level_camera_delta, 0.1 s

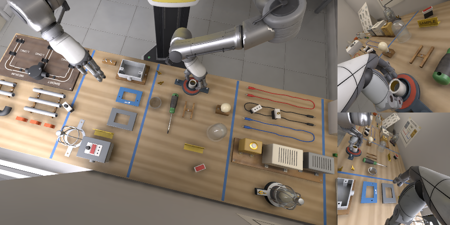R -288 591 347, 0 100 0, 72 0 -69, 104, tips 9 -10 133, 26 111 135, 7 112 136, -11 43 71. L 134 781 378, 0 100 -1, -78 0 63, 49, tips 13 -18 134, 25 -83 135, 6 -83 136, -11 -43 71. Base. Camera 1675, 2 96 28, 100 -2 0

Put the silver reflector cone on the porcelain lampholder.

R511495495500506500487t501508501i500494500m500490500r500500500 L508479497500502500501t500500500i500500500m500500500r500499500 B500500500
